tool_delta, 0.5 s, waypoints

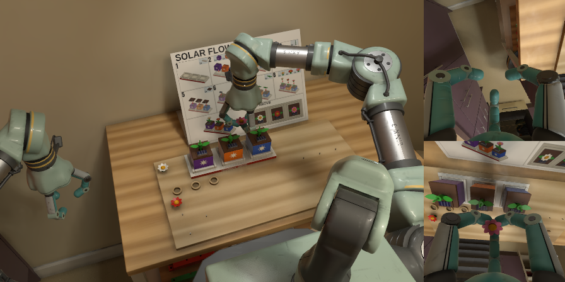R 65 700 718, 0 100 0, 99 0 -12, 5, tips 0 -14 131, 8 4 131, -8 5 131. L -365 701 476, 1 100 0, 82 -1 57, 42, tips 0 29 133, 25 -14 133, -25 -14 133. Base. Camera 847, -2 73 69, 100 3 0

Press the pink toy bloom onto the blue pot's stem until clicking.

R532549509500500487495t500508495i491493493m509493493 L500500500500500500501t500500501i501500500m499500500 B500500500
